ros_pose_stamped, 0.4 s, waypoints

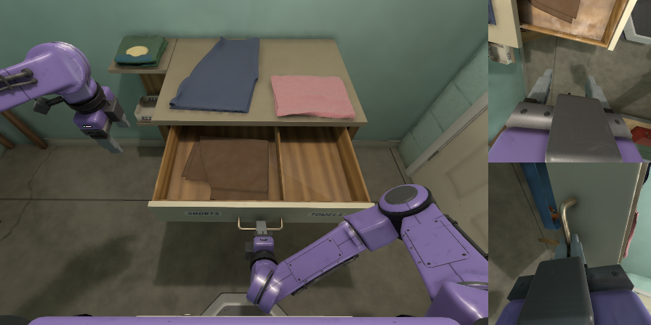R 371 -49 711, 85 -1 -53, 53 0 85, 10. L 514 313 961, 13 0 -99, -99 1 -13, 66. Base. Head 0 55. Camera 125 1 1405, 57 0 -82, 0 -100 0
right_pose: {position: {x: 0.3705, y: -0.0494, z: 0.7110}, orientation: {x: 0.618, y: 0.617, z: 0.342, w: 0.347}}
right_gripper: {position: 0.0097}
left_pose: {position: {x: 0.5143, y: 0.3130, z: 0.9607}, orientation: {x: -0.703, y: 0.708, z: -0.048, w: 0.047}}
left_gripper: {position: 0.0659}
base: {forward: 0.0000, left: 0.0000, turn_left: 0.000}
head: {pan: 0.002, tilt: 0.960}

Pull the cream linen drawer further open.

right_pose: {position: {x: 0.3487, y: -0.0503, z: 0.7110}, orientation: {x: 0.619, y: 0.619, z: 0.340, w: 0.343}}
right_gripper: {position: 0.0000}
left_pose: {position: {x: 0.5129, y: 0.3125, z: 0.9618}, orientation: {x: -0.703, y: 0.708, z: -0.049, w: 0.048}}
